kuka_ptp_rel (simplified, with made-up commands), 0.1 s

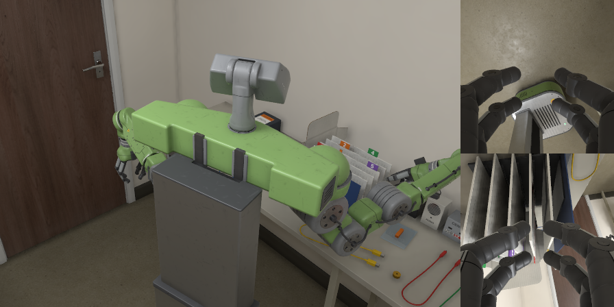R joints 27 37 54 15 116 -155 -105, 612 -271 248, 8 73 -68, -96 23 15, 12, tips 18 -14 147, 18 14 147, -18 14 147, -18 -14 147. L joints 70 -7 82 35 55 -142 139, 234 622 115, 0 0 -100, 90 -44 0, 33, tips 18 25 147, 18 -25 147, -18 -25 147, -18 25 147. Torso joints 687. Base. Camera -778 -501 1198, 70 46 -55, 56 -83 2

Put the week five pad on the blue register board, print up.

R: PTP_REL {A1 0.06, A2 -0.27, A3 0.31, A4 -0.01, A5 0.16, A6 -0.17, A7 0.13}
L: PTP_REL {A1 0.03, A2 0.08, A3 -0.36, A4 0.44, A5 0.26, A6 -0.32, A7 0.22}
L: GRIP(33.5)
SET_torso({t1 -0.9})
